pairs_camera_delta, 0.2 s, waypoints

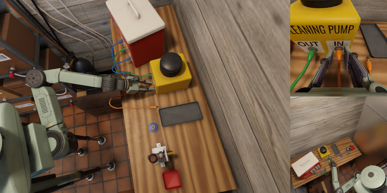R 27 -59 889, 84 3 54, 19 92 -35, 30. Base. Camera 1767, -9 -33 -94

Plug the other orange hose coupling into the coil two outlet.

position x=-5 y=+0 z=-11 rotation rx=-0.4 ry=+0.0 rz=+0.6 | base forward=+0 left=+0 turn_left=+0.0
